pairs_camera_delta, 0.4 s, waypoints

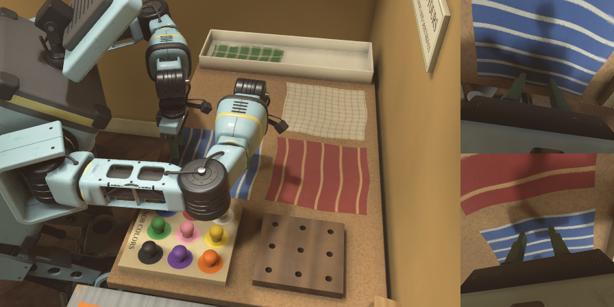R 49 11 1316, 1 74 68, -17 67 -72, 45. L -144 -16 1349, 1 74 67, -19 66 -73, 45. Base. Camera 1730, -1 -74 -67

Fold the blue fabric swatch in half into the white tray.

R: position x=+1 y=+13 z=+14 rotation rx=+0.2 ry=-0.1 rz=+0.5 | L: position x=+1 y=+13 z=+14 rotation rx=+0.0 ry=+0.7 rz=+0.0 | base forward=+0 left=+0 turn_left=+0.0
